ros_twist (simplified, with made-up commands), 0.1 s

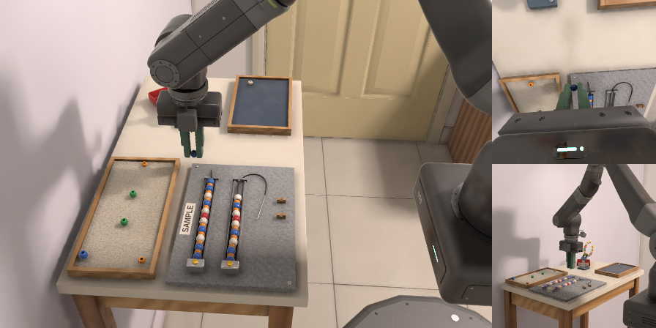R 596 -134 47, 1 0 -100, -100 -2 -1, 12. Base. Camera 443 575 637, 6 -75 -66, -100 -7 0

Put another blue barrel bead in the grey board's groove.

twist: {linear: {x: -0.228, y: -0.010, z: 0.003}, angular: {x: 0.00, y: 0.00, z: 0.00}}
gripper: {position: 0.009}
cmd_vel: {linear: {x: 0.000, y: 0.000}, angular: {z: 0.00}}
